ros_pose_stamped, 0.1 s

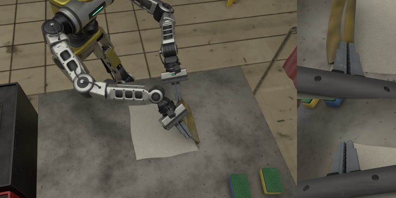R 758 -244 958, 83 -13 -54, -28 -94 -20, 3. L 634 -111 956, 57 -47 -68, -77 -60 -23, 3. Camera 886 -750 1986, -29 46 -84, 83 56 2
right_pose: {position: {x: 0.7576, y: -0.2441, z: 0.9575}, orientation: {x: -0.862, y: 0.170, z: -0.478, w: 0.019}}
right_gripper: {position: 0.0028}
left_pose: {position: {x: 0.6337, y: -0.1106, z: 0.9562}, orientation: {x: 0.802, y: -0.441, z: 0.396, w: 0.074}}
left_gripper: {position: 0.0027}

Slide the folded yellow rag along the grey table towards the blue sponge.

right_pose: {position: {x: 0.7444, y: -0.2560, z: 0.9392}, orientation: {x: -0.880, y: 0.154, z: -0.449, w: -0.017}}
right_gripper: {position: 0.0054}
left_pose: {position: {x: 0.6205, y: -0.1234, z: 0.9383}, orientation: {x: 0.814, y: -0.424, z: 0.379, w: 0.119}}
left_gripper: {position: 0.0050}
